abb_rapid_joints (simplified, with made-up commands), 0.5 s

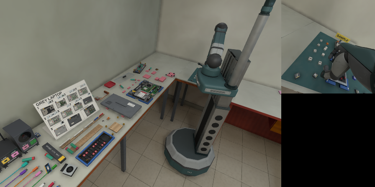R joints 101 50 125 -34 24, -2 -479 894, 22 -12 -97, -49 -87 0, 17, tips 17 25 107, 17 69 107, 7 44 74. Torso joints 771. Base. Camera 441 1240 1737, 12 -80 -58, -98 -18 5
MoveAbsJ [100.6,50.4,124.6,-34.3,23.7], v10, fine, tool0;
g_MoveTo 16.5;
Set_thumb [16.8,24.6,106.6];
Set_index [17.1,68.8,107.4];
Set_middle [6.6,43.5,74.2];
Set_torso [771.1];
Set_base [0.0,0.0,0.0];

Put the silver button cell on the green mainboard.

MoveAbsJ [100.6,50.5,124.6,-34.3,23.7], v50, fine, tool0;
g_MoveTo 16.6;
Set_thumb [16.7,24.4,106.6];
Set_index [17.2,68.9,107.4];
Set_base [0.0,0.0,2.8];
